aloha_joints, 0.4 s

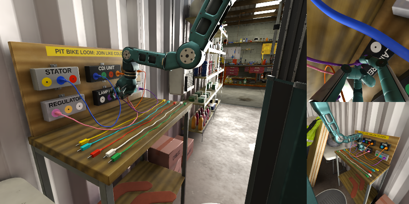R joints 14 19 82 -1 -94 6, 585 -135 80, 68 -24 -69, 65 -23 72, 20, tips 0 29 106, 11 6 151, -12 7 151. Torso joints 806. Base. Camera 203 560 267, 25 -93 -27, -97 -25 -2
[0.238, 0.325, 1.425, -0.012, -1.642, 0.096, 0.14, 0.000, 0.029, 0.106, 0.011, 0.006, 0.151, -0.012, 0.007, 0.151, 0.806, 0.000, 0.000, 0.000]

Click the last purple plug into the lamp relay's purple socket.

[0.225, 0.354, 1.370, -0.017, -1.609, 0.153, 0.04, 0.000, 0.029, 0.106, -0.006, -0.004, 0.139, 0.003, -0.002, 0.143, 0.806, 0.000, 0.000, 0.000]
